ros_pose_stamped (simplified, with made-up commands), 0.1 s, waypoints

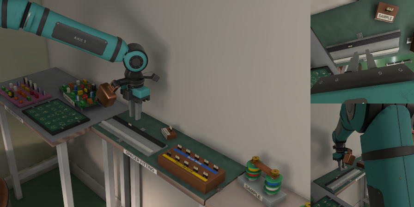R 788 191 82, -1 -1 -100, 75 -67 0, 22. Base. Camera 959 -1019 764, -7 88 -46, 100 8 1
pose: {position: {x: 0.7884, y: 0.1908, z: 0.0825}, orientation: {x: 0.913, y: 0.409, z: -0.005, w: 0.003}}
gripper: {position: 0.0220}
base: {forward: 0.0000, left: 0.0000, turn_left: 0.000}

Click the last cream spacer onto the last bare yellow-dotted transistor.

pose: {position: {x: 0.7592, y: 0.2285, z: 0.0545}, orientation: {x: 0.912, y: 0.409, z: 0.001, w: 0.000}}
